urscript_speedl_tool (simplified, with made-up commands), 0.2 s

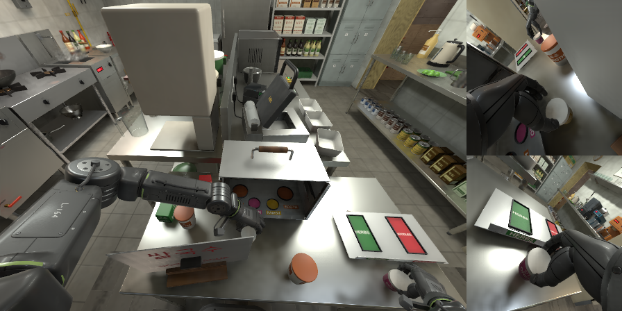R 506 623 99, 8 98 15, 55 -17 82, 49, tips 12 9 105, 17 72 105, 3 71 105, -10 66 102, -23 68 92. L 53 593 238, 0 100 0, -100 0 6, 50, tips 13 -8 105, 18 -70 106, 3 -70 106, -11 -70 102, -23 -72 92. Base. Camera 671, 0 70 72, 100 0 0

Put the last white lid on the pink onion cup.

right: speedl(in_tool([-0.001, -0.006, 0.014, 0.47, 0.03, 0.01]), a=5)
right: rq_move(145)
right: set_thumb([0.000, 0.000, 0.000])
right: set_index([0.000, 0.000, 0.000])
right: set_middle([0.000, 0.000, 0.000])
right: set_ring([0.000, 0.000, 0.000])
right: set_little([0.000, 0.000, 0.000])
left: speedl(in_tool([0.000, 0.000, 0.000, 0.00, 0.00, 0.00]), a=5)
left: rq_move(98)
left: set_thumb([0.000, 0.000, 0.000])
left: set_index([0.000, 0.000, 0.000])
left: set_middle([0.000, 0.000, 0.000])
left: set_ring([0.000, 0.000, 0.000])
left: set_little([0.000, 0.000, 0.000])
set_base([0.000, 0.000, 0.00])
